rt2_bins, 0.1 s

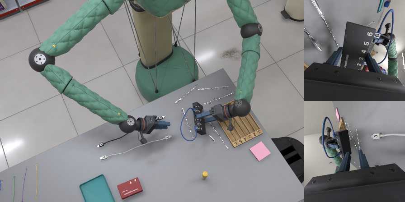R 644 -448 87, 42 79 -45, -12 -44 -89, 25. L 720 -275 76, -46 -76 -47, -26 -39 88, 70. Camera 1145 -764 1692, -37 19 -91, 57 82 -6

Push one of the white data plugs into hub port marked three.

0 129 125 126 128 154 117 198 128 128 128 128 128 128 117
